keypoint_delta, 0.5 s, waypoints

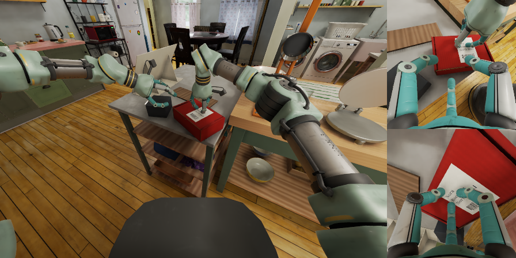R 40 355 548, 1 98 20, -76 14 -63, 28, tips 0 -23 147, 18 10 145, -20 11 147. L -109 281 532, 75 58 32, 64 -50 -59, 60, tips 0 38 146, 33 -19 147, -33 -19 147. Base. Head 0 42. Camera 1286, 0 67 74, 100 0 0

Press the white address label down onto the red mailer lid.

R500494502506499505494502495t500500500i509507505m500500500 L500501501503498498497502503t500500500i499500500m500500500 B500500500
